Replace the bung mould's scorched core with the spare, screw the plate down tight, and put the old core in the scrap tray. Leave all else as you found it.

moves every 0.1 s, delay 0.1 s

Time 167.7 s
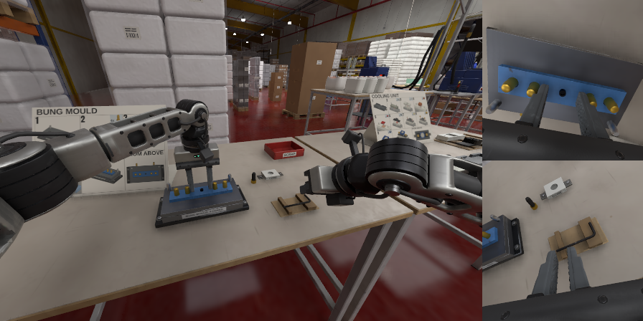C527 R540568343480571568597523505015e615550279 L470576357500600500404500472040e430530297 E495527

R500511505489525517500 L500486500
R500511506490525517500 L500490500
R499511505490525516500
R499511505490525516497
R498511505489525517500
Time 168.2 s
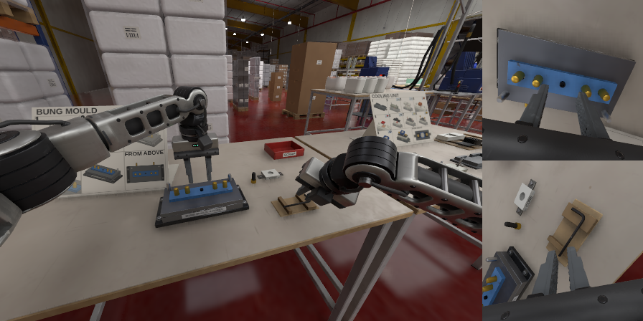C527 R540574345487579560577547456015e609553284 L470570357500600500404500472040e431528297 E495527

R498511505489525517500
R498511504490525516500
R499511504490524516500
R499508503492518513500
R499505502495512508500
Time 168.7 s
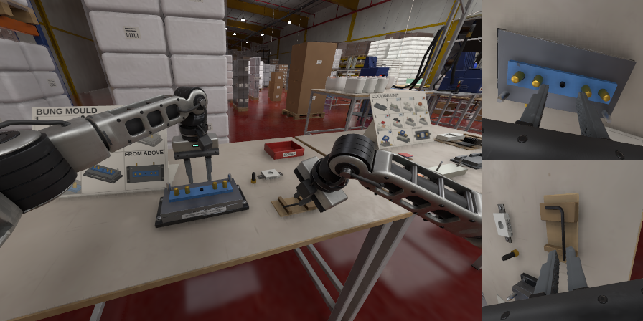C527 R539580348486586550533551421012e605558287 L470570357500600500404500472040e431528297 E495527

R499503501498506504500
R500501501
hold
hold
R499505503
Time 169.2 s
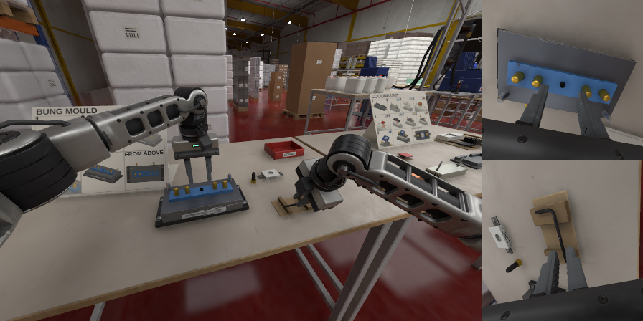C527 R539581348486586548524550417012e605559287 L470570357500600500404500472040e431528297 E495527

R499510506500501500500
R499513507
R499513507
R498511506
R498509506
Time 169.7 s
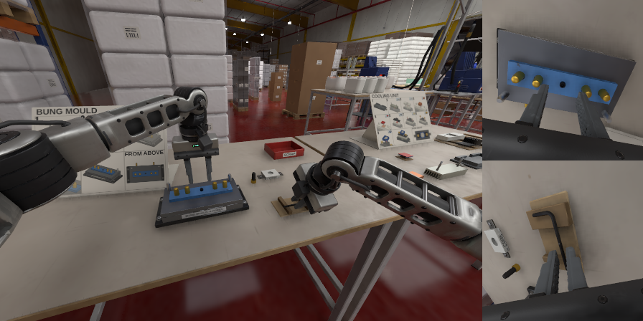C527 R539587351486587548523550417012e603561287 L470570357500600500404500472040e431528297 E495527

R499507504
R500505502
R500502501
hold
hold
